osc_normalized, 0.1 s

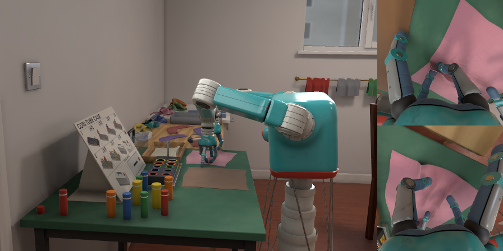R 426 -199 31, 0 0 -100, -97 24 0, 44, tips 0 -29 123, 96 0 108, 0 29 123, -96 0 108. L 413 -15 12, -1 -1 -100, 100 -8 -1, 0, tips 0 -1 121, 76 0 121, 0 -14 121, -76 0 122. Base. Camera 84 1556 481, 25 -95 -19, -97 -26 1

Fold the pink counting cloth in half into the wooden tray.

[-0.008, 0.004, -0.019, 0.000, 0.000, 0.000, 0.29, 0.000, 0.000, 0.000, 0.000, 0.000, 0.000, 0.000, 0.000, 0.000, 0.000, 0.000, 0.000, 0.000, 0.000, 0.000, 0.000, 0.000, 0.000, 1.00, 0.000, 0.000, 0.000, 0.000, 0.000, 0.000, 0.000, 0.000, 0.000, 0.000, 0.000, 0.000, 0.000, 0.000, 0.000]
